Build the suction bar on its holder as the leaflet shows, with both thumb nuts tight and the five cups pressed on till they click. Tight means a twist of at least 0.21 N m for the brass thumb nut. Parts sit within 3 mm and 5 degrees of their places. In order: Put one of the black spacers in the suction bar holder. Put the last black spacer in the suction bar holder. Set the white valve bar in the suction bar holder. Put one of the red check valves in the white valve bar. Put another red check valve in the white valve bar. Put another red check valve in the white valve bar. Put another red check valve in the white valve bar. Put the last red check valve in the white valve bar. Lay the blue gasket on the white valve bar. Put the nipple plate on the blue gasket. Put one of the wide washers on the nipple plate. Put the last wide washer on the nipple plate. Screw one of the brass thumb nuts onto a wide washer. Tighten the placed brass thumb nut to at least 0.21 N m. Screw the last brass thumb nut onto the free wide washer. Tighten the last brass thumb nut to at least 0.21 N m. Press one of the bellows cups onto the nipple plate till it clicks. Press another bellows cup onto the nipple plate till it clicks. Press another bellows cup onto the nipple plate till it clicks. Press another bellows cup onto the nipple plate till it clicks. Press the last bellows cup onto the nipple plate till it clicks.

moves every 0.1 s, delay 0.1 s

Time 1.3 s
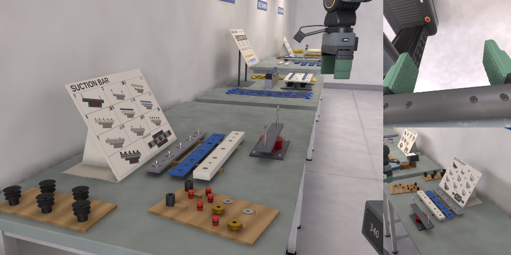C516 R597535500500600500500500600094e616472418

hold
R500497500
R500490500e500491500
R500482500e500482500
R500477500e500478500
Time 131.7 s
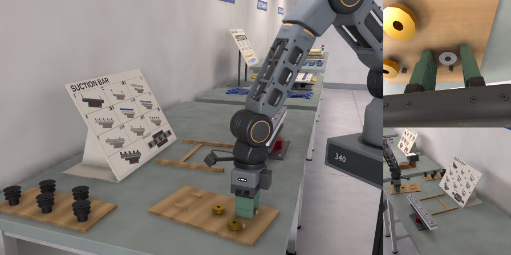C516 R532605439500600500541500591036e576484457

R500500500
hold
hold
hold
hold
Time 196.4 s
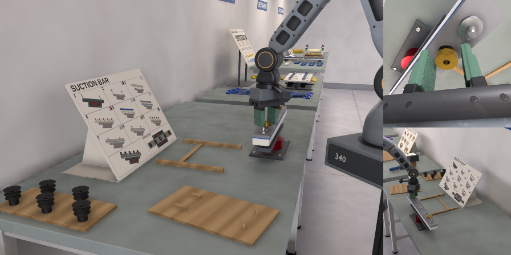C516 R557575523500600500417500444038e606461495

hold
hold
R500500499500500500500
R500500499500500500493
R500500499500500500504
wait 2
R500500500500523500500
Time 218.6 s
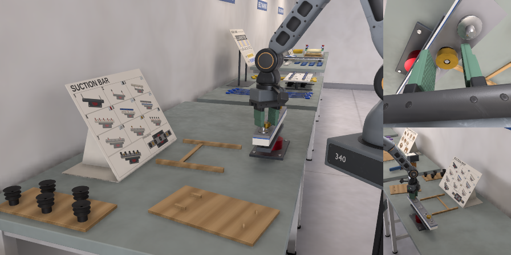C516 R557576523501600500411501454035e605462496

R500500500
hold
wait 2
R500500500500522500490
R500500500500544500500
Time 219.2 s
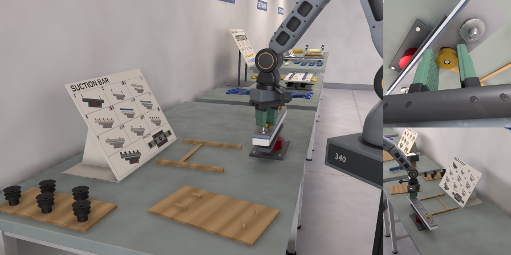C516 R557576523501600500413501450029e605462496

R500500500500552500500
R500500500500551500500
R500500500500552500500
R500500500500552500500
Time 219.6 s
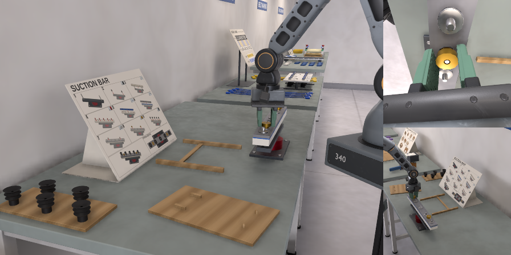C516 R557576523501600500402501518029e605462496

R500500500500552500500
R500500500500552500500
R500500500500552500500
R499500500500552500500
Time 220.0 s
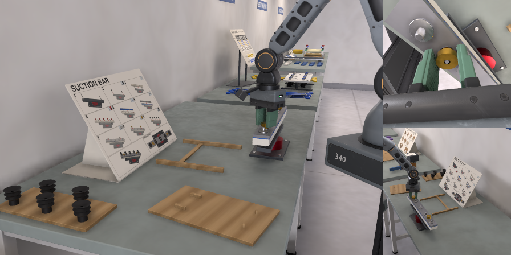C516 R557576523501600500443501582029e605462496

R499500500500552500500
R499500500500552500500
R499500500500552500500
R499500500501552500500
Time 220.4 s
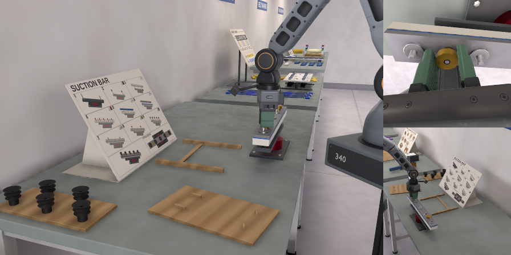C516 R557576523501600500517500599029e605462496

R500500500501553500500
R500500500500552500500
R500500500500552500500
R500500500500550500500
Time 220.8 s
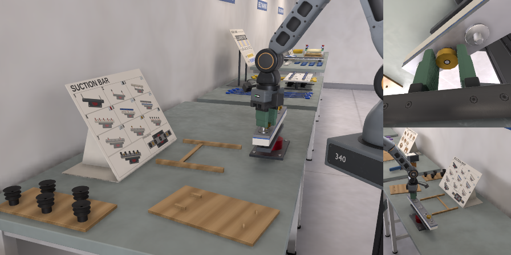C516 R557576523500600500581500558029e605462496

R500500500500539500490
R500500500500526500490
R500500500500519500500
R500500500500517500500
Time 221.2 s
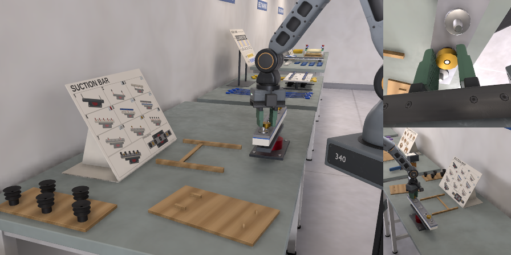C516 R557576523501600500600499505027e605462496

R500500500500499500500
hold
R500500500500496500504
hold
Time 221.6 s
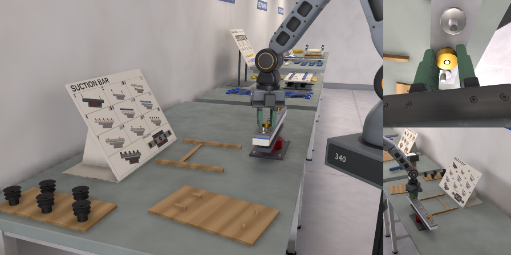C516 R557576523500600500600500498027e605462496

hold
R500500500500503500500
R500500500500508500500
R500500500500511500500
R500500500500512500500
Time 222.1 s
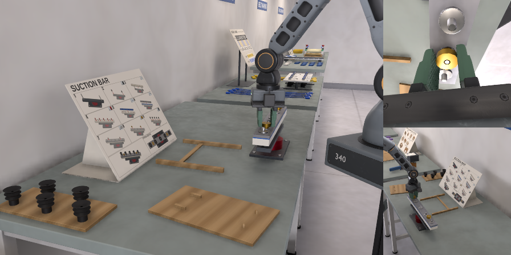C516 R557576523500600500600500492028e605462496

R500500500500508500500
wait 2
R500500500500501500515
R500500500500501500512
hold
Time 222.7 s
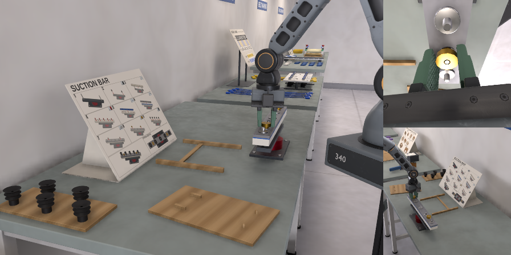C516 R557576523500600500599500484028e605462496

hold
hold
hold
hold
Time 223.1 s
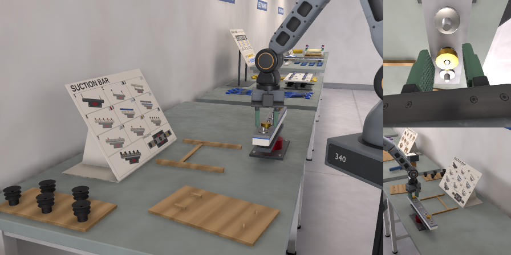C516 R557576523500600500599500483040e605462496

hold
R500492500500504500514
R500485500500508500500
R500480500500512500500
R500479500500514500500
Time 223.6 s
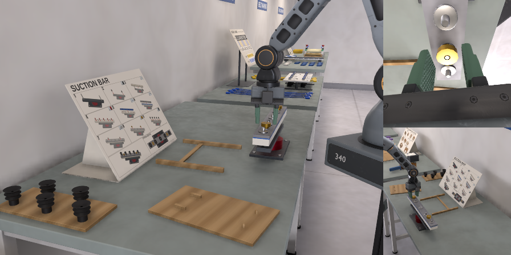C516 R557573523500600500597500478043e608461494

R500482500500513500500
R500488500500509500500
R500495500500505500500
R500499500
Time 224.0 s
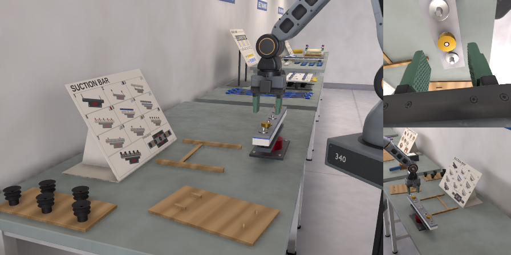C516 R557565523500600500592500460054e612459492

R500500500
hold
hold
B507500501
B518500503
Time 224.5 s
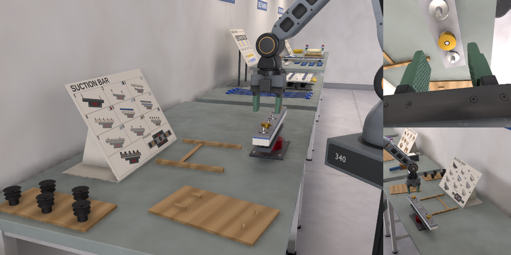C516 R557565523500600500591500459054e613459492

B531500506
B542500509
B552501511
B558501512
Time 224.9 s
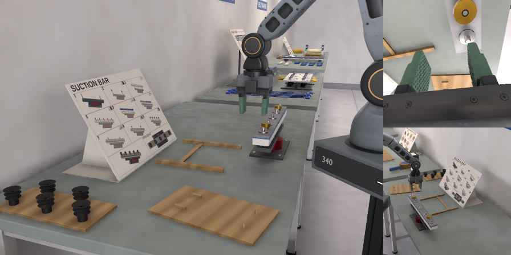C516 R543565516500600500592500460054e602459486

B563501510
B563501509
B561501510
B558501509
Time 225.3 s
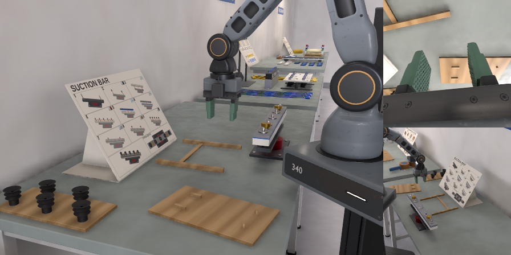C516 R518565500500600500593500464054e578459473

B551500507
B541500506
B529500505
B517500503
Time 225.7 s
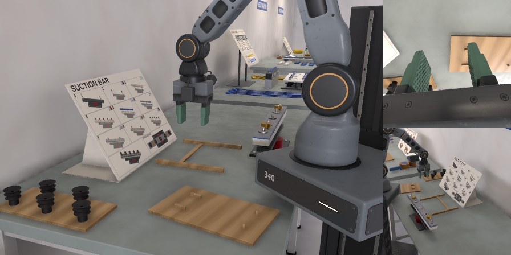C516 R500565488500600500594500466054e559459462

hold
hold
hold
hold
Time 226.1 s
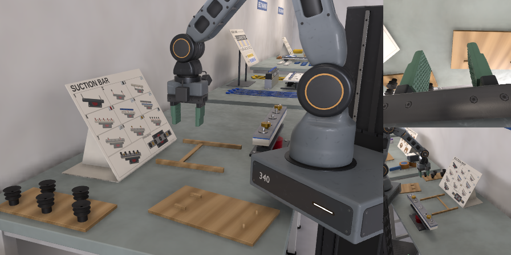C516 R498565487500600500594500466054e555459459

R494491497 B500500500
R488484492500499500500
R475492484500498500500
R463505478500497500500
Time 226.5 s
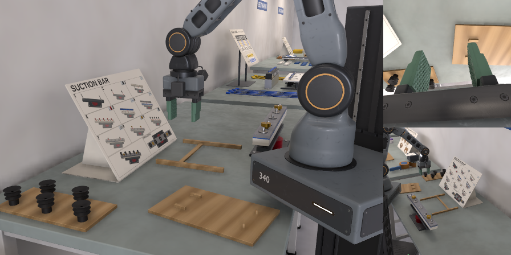C516 R494561484500600500594500467054e556458458

R457512476500497500500
R457513474500497500500
R458514474500497500500
R458516475500496500500
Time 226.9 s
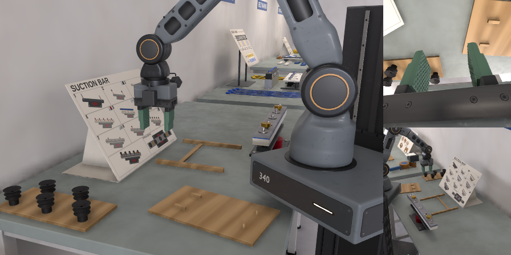C516 R476566474501600501596499471054e543463458

R458517475499496501500
R458518475499496501500
R458519475500497501500
R458520475500497500500
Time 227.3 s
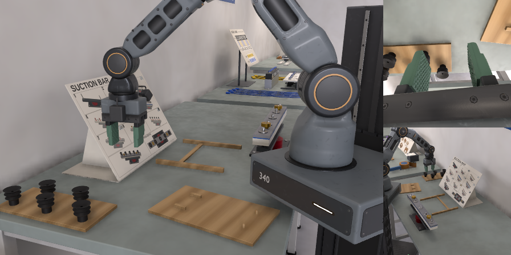C516 R458573463501600500597499477054e527471456

R460521475500496500500
R461522477500496501500
R464525479500497501500
R468527481500498501500
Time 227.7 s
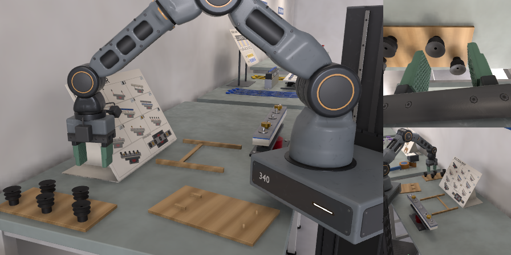C516 R441582453501600501598499482054e513485452

R480525488
R491520495499499501500
R498512500
hold
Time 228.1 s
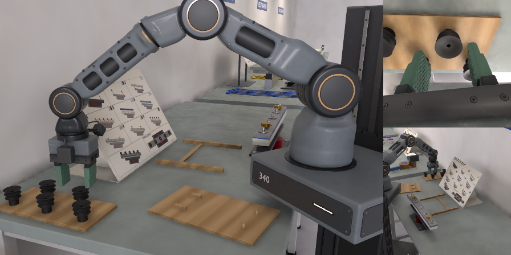C516 R433592448501600500599499484054e505496449

hold
R500500500
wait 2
R502506501
R504513503
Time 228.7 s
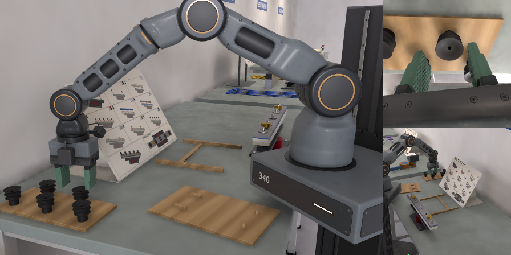C516 R433593448500600500599500484054e505497449

R503515503
R501512501
R500507500
hold
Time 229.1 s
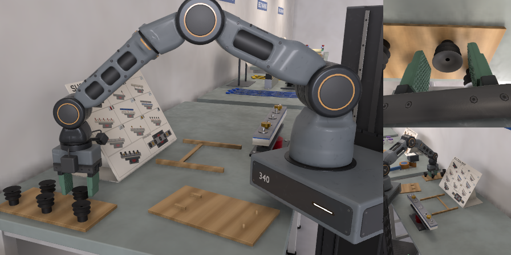C516 R435598449500600500599500484054e504499449

hold
R500500499501500500460
R500500499501500500460
R500500500500500500460
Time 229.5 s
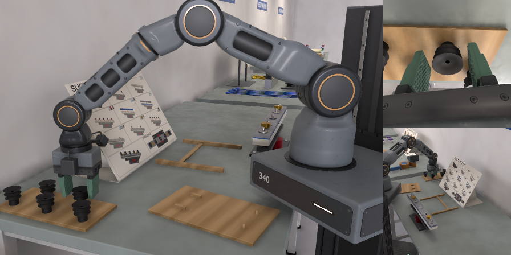C516 R434599449500600501599500484054e504500449

R500500501500500500460
R500500500500500500460
R500500500500500500490
R500500500500500500490
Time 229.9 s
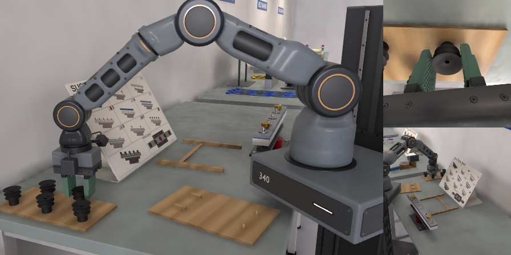C516 R434599449500600501599500484037e504500449

R500500500500500500490
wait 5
R500488500
R501476501
R507468507500498500500
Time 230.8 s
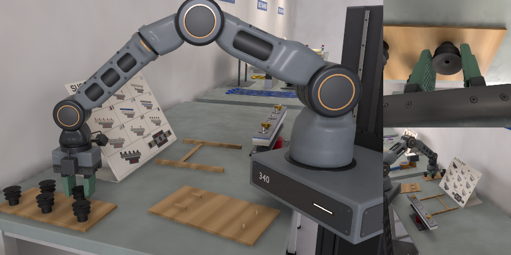C516 R434597449500600501599500484037e504498449

R515467515500497500500
R528474528500494499500
R539484539500492499500
R545488545500491499500
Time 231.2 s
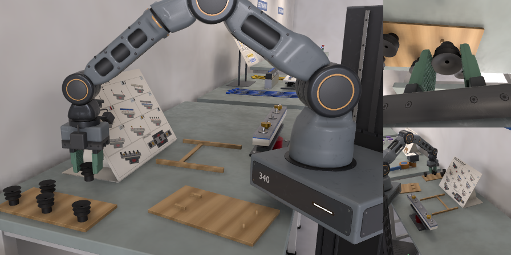C516 R441584455500600501599500489037e512487452

R546489546500490500500
R546489545500490500500
R545489545500491499500
R546490546500491499500
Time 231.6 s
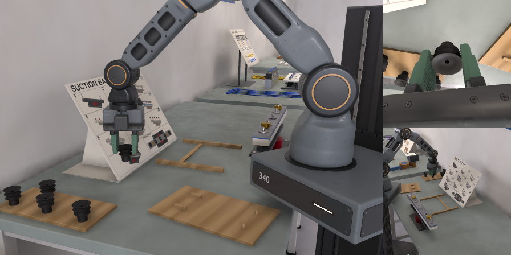C516 R460579475500600500600500503037e524475461

R546490546500491499500
R545490545501491499500
R545490545501490499500
R546491546500490500500
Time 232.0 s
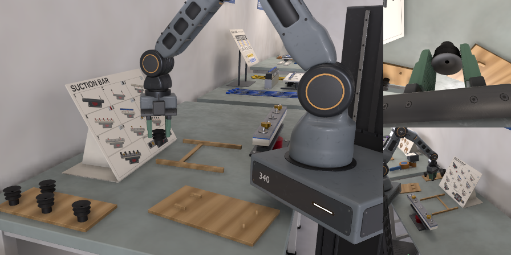C516 R480575494500600500599500516037e537467468

R546491546500490500500
R545492546501490499500
R545492546501490499500
R545492546500490499500
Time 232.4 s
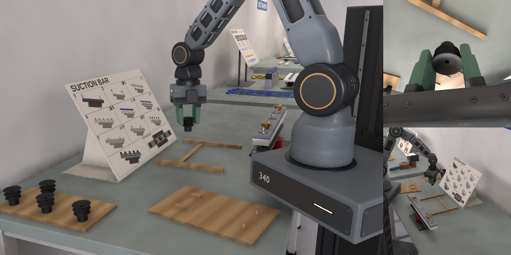C516 R502570516500600500594500533037e550463474

R546492546500490499500
R545492546501490499500
R545492546501491500500
R546492546500490500500
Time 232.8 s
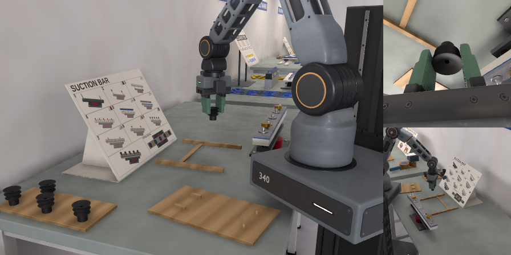C516 R519567533500600500589500545037e556463478

R546493546500490499500
R546493546501490499500
R546494547501490499500
R546494548500491500500
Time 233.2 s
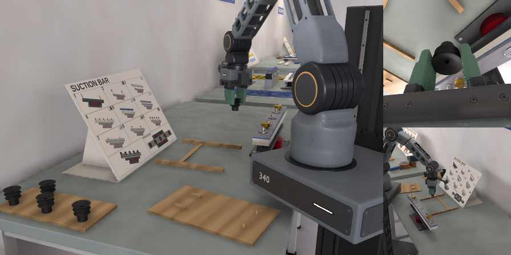C516 R539564552500600499582500558037e562466486

R546494547500491500500
R546495546501491499500
R547495546501491499500
R547495547500490500500
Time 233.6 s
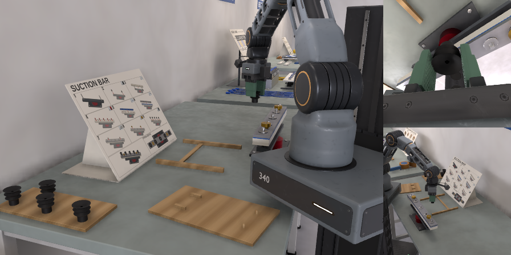C516 R559561572500600499573501568037e568472498

R545496547500490500500
R543499544501491499500
R538504538501492499500
R524511524501495500500
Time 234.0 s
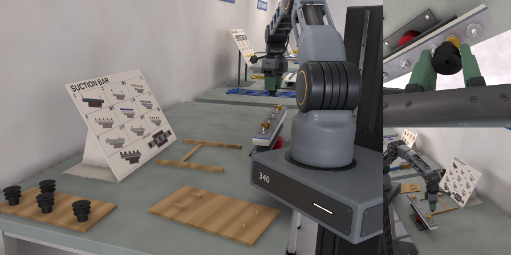C516 R578560592500600499563501578037e576484511

R511517511
R502512503
hold
R500500501
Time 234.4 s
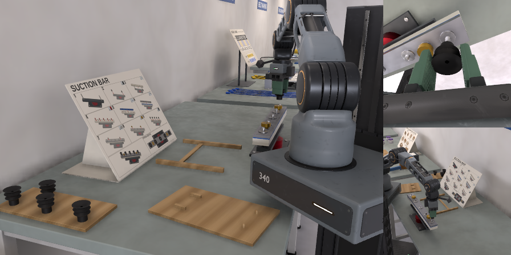C516 R585565598500600500559500581037e579492516

hold
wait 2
R500502499
R501505499
R501506499
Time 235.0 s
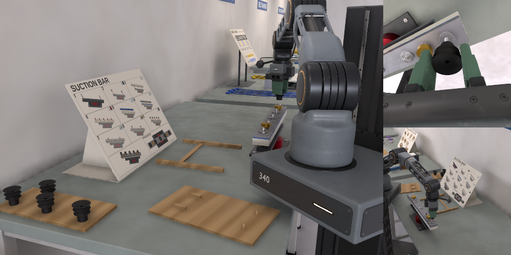C516 R585565598500600500559500581037e579492516

R501506499
R501505499
R501505499
R500506499
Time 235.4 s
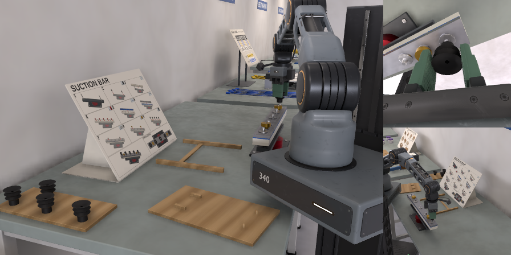C516 R585568598500600500559500581037e579492517

R500506500
R500506500
R500505500
R500505500
